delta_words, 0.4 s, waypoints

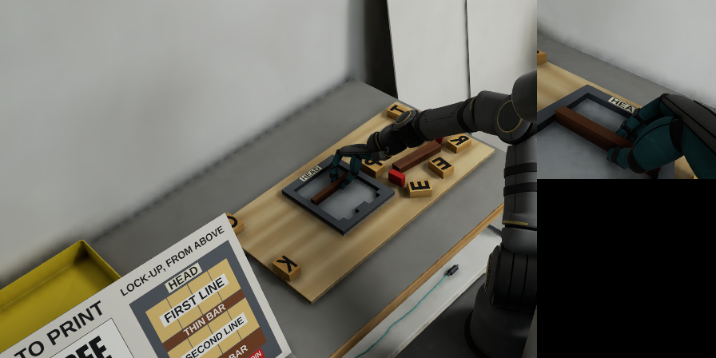R 67 1049 1137, -40 87 -29, -70 -8 71, 10, tips 13 27 105, 17 50 105, 4 49 105. Base. Camera 1082, -6 67 74, 100 9 0

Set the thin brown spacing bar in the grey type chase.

R up 7 open 7t500497500i500503500m500504500
